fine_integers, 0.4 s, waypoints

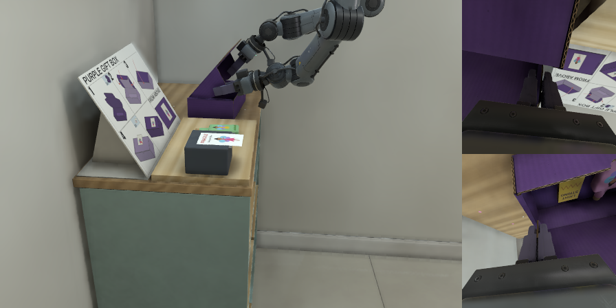R 486 -35 118, 64 14 -75, -17 98 4, 7. L 443 180 106, 93 20 -30, -21 98 -1, 14. Base. Camera -179 1496 542, 36 -83 -42, -92 -40 1
48645,-3507,11812,-1898,24227,1227,657,44312,18034,10553,-2057,18639,1436,1354,0,0,0

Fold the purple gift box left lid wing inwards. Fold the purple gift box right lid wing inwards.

48331,-3576,11211,-1975,23704,1272,11,44149,18357,9829,-1744,17420,1561,1332,1,9,0
